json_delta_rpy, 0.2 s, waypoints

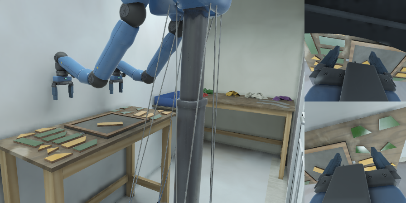R 594 -251 155, 0 0 -100, 0 -100 0, 94. L 606 198 171, 0 0 -100, 0 -100 0, 94. Base. Camera -517 992 388, 53 -83 -18, -84 -54 2

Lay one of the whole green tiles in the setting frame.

{"right": {"position": {"x": 0.3, "y": 0.0, "z": -22.4}}, "left": {"position": {"x": 0.3, "y": 0.0, "z": -22.4}}}
